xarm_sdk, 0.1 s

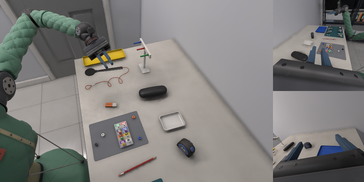R 753 -374 237, 82 55 -15, 54 -83 -11, 110. L 576 280 223, 46 -84 -30, -88 -39 -27, 18. Camera 632 -258 710, 8 60 -80, 99 -14 -1
right.set_servo_cartesian([753.2, -374.5, 236.5, -145.4, -79.2, -0.9])
right.set_gripper_position(850)
left.set_servo_cartesian([575.9, 279.9, 223.0, -138.6, -66.1, -105.3])
left.set_gripper_position(139)

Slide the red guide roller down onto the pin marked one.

right.set_servo_cartesian([752.9, -374.8, 236.5, -144.9, -79.3, -1.4])
left.set_servo_cartesian([575.4, 250.6, 204.9, -144.1, -65.5, -100.8])
